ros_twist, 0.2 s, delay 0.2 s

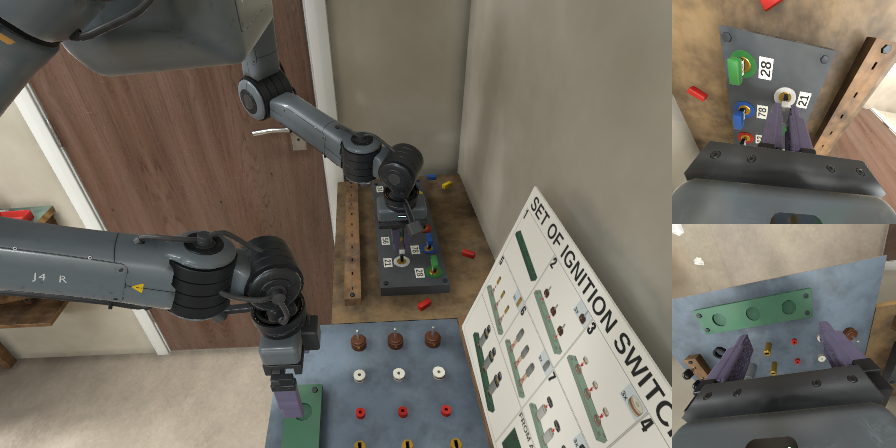R 90 -236 108, 0 0 -100, 0 100 0, 94. L 280 119 52, 1 13 -99, -100 1 -1, 11. Base. Camera 211 -603 652, -8 80 -59, 99 2 -10

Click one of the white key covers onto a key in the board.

right_twist: {linear: {x: 0.000, y: 0.000, z: 0.000}, angular: {x: 0.00, y: 0.00, z: 0.00}}
right_gripper: {position: 0.094}
left_twist: {linear: {x: 0.002, y: 0.000, z: -0.035}, angular: {x: 0.00, y: 0.00, z: 0.00}}
left_gripper: {position: 0.000}
cmd_vel: {linear: {x: 0.000, y: 0.000}, angular: {z: 0.00}}
